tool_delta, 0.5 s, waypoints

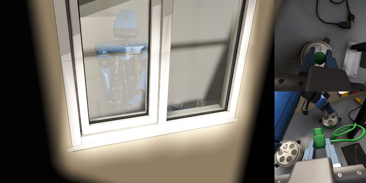R -158 811 1750, 15 60 -79, -98 0 -19, 26. L -180 953 1471, -52 82 -24, -42 0 91, 26. Base. Camera 1094, 0 39 92, 100 0 0

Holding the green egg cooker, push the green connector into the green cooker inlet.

R500499499500500500476 L418516439472500541474 B500500500
